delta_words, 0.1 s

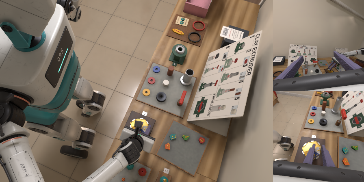R 43 964 258, 25 79 56, 91 0 -40, 27. L -80 620 709, 68 7 -73, -67 -33 -66, 128. Base. Camera 1011, 0 91 41, 100 -1 0

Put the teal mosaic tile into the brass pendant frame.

R right 16 up 12 near 3 tipnear 1 ccw 4 L right 0 B500500500
